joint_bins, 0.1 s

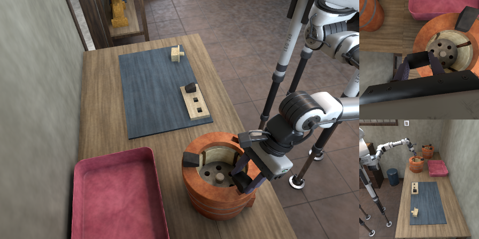R joints -63 95 77 92 90 75 -13, 855 123 240, 45 -15 -88, -30 -96 1, 44. Torso joints 593. Base. Camera 1158 250 834, -43 -49 -76, -71 70 -5

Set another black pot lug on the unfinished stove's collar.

128 128 128 128 128 128 128 79 128 128 128 128
